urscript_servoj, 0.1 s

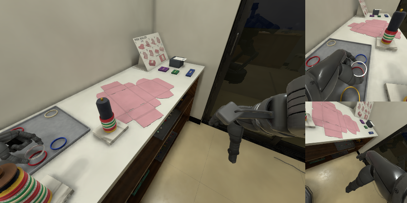R joints 98 55 -53 139 78 -108 74, 391 -193 978, 0 0 -100, 100 0 0, 96, tips 15 -12 123, 21 106 124, 4 106 125, -13 107 122, -28 104 102. L joints 87 100 -86 102 129 -44 -5, 429 436 850, 1 -57 -82, -100 -1 0, 36, tips 15 -12 125, 15 -81 125, 6 -44 68, -10 -41 61, -21 -40 55. Torso joints 171. Base. Camera 176 1 1266, 80 -1 -60, 0 -100 0
servoj([1.7143, 0.9643, -0.9294, 2.4185, 1.3594, -1.8786, 1.2999]) # right
rq_move(0) # right
set_thumb([0.015, -0.012, 0.123]) # right
set_index([0.021, 0.106, 0.124]) # right
set_middle([0.004, 0.106, 0.125]) # right
set_ring([-0.013, 0.107, 0.122]) # right
set_little([-0.028, 0.104, 0.102]) # right
servoj([1.5098, 1.7515, -1.4924, 1.7878, 2.2450, -0.7622, -0.0814]) # left
rq_move(160) # left
set_thumb([0.015, -0.012, 0.125]) # left
set_index([0.015, -0.081, 0.125]) # left
set_middle([0.006, -0.044, 0.068]) # left
set_ring([-0.010, -0.041, 0.061]) # left
set_little([-0.021, -0.040, 0.055]) # left
set_torso([0.171])
set_base([0.000, 0.000, 0.0000])

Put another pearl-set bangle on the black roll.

servoj([1.5348, 1.7011, -1.3769, 1.8041, 2.1735, -0.8579, 0.0608]) # left
rq_move(199) # left
set_thumb([0.015, -0.018, 0.125]) # left
set_index([0.015, -0.077, 0.125]) # left
set_middle([0.006, -0.043, 0.068]) # left
set_ring([-0.010, -0.041, 0.059]) # left
set_little([-0.021, -0.040, 0.054]) # left
set_base([0.000, 0.000, -0.0002])
